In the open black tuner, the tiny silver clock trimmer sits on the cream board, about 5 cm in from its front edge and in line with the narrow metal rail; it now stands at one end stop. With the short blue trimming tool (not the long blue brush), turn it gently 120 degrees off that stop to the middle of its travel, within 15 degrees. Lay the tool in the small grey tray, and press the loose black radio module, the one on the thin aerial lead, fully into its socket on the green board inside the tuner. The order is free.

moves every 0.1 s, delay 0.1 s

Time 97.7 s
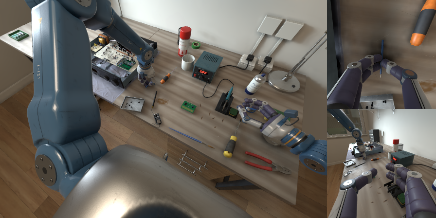C559 R571604318445517582583500556019t500482645i512517647m488518647e599519235 L472645382497599510589507456000t500509645i512493647m488491647e442524329

Lt500503500i500497500m500496500
Lt500505500i500495500m500495500
Lt500510500i500490499m500491499
Lt500512501i500492500m500490500
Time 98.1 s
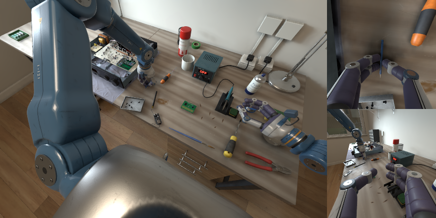C559 R571604318445517582583500556019t500482645i512517647m488518647e599519234 L472645382497599510589507456008t500512644i512487647m488486646e442524329

Lt500511501i500495500m500494500
L497499497t500509501i500499500m500499500
L497496497t500507501m500502500
L498492498t500505502
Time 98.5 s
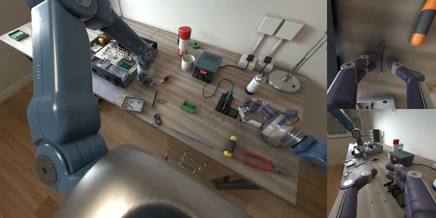C559 R571604318445517582583500556019t500482645i512517647m488518647e599519235 L472645382498599510589507456022t500521644i512483647m488481646e442524329

L500490504497499500500t500500501
L504491510493499499500t500496500
L505494511492500498500t500495499
L504496509494500498500t500496500
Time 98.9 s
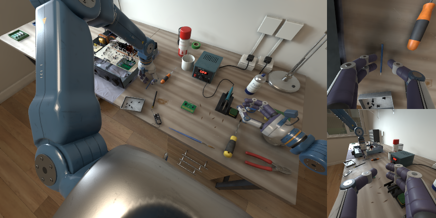C559 R571604318445517582583500556019t500482645i512517647m488518647e599519235 L474642386498600504590503456022t500521646i512483646m488483646e444525330

L501498504
L499498500
hold
hold
